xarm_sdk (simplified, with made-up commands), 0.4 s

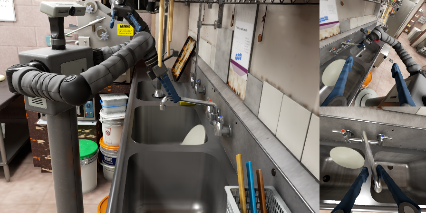R 608 0 1157, 49 21 -85, 61 -77 16, 28. L 281 176 1409, 58 -65 -49, -68 -72 16, 124. Camera 985 -1058 1524, -36 87 -34, 92 40 3
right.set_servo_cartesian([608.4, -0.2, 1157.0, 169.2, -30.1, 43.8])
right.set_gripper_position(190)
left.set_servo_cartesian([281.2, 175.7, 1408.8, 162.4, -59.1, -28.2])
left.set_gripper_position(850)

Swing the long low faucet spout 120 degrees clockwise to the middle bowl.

right.set_servo_cartesian([574.2, 56.1, 1155.2, 184.0, -31.1, 21.1])
right.set_gripper_position(162)
left.set_servo_cartesian([280.1, 177.9, 1408.7, 162.2, -59.1, -28.2])
